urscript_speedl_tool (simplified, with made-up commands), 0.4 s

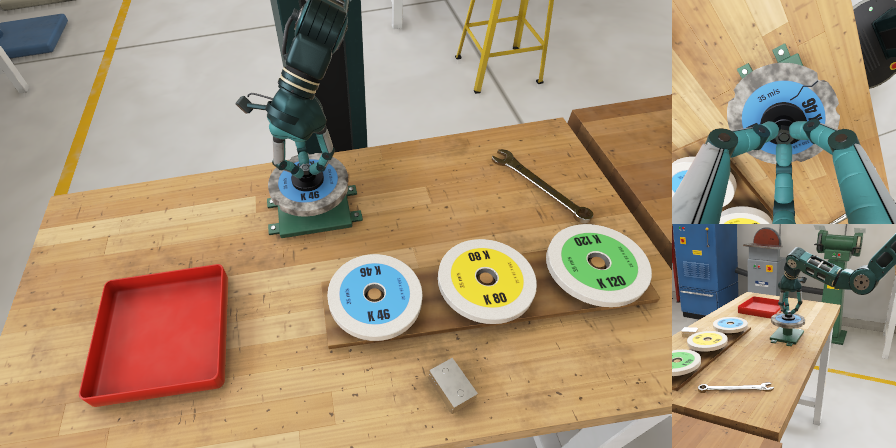R -105 574 608, 0 100 1, 74 -1 67, 15, tips 0 -16 152, 14 8 152, -13 8 152. Base. Camera 697, -7 77 63, 100 9 0

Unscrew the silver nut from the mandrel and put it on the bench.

speedl(in_tool([-0.002, -0.001, -0.002, 0.01, -0.01, -1.12]), a=5)
rq_move(222)
set_thumb([0.000, -0.028, 0.010])
set_index([0.030, 0.017, 0.015])
set_middle([-0.027, 0.016, 0.014])
set_base([0.000, 0.000, 0.000])
